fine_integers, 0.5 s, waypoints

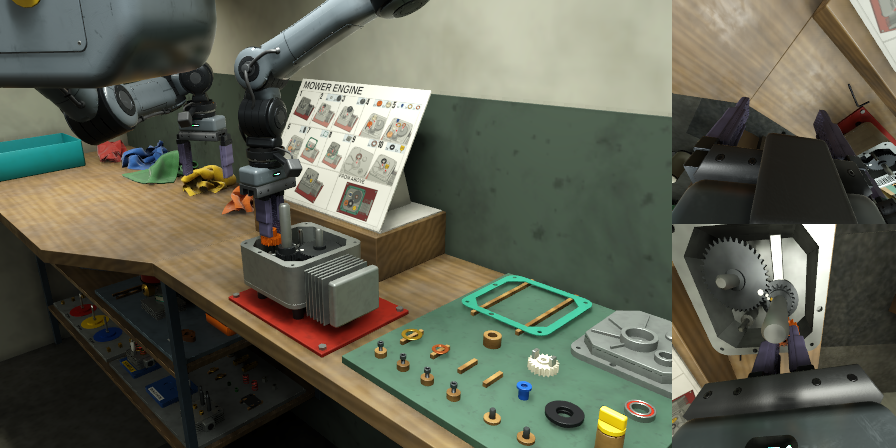R 402 -20 145, 0 0 -100, -93 37 0, 17. L 590 229 193, 0 0 -100, 0 -100 0, 94. Base. Camera -512 -499 521, 88 34 -34, 34 -94 -4
40218,-1959,14510,17640,-25964,-55,1671,59042,22939,19273,-31415,6,3,9400,0,0,0

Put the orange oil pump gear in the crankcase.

40203,-1909,13737,17631,-25977,-42,932,59015,22936,19253,-31418,10,3,9400,-4,-10,-2
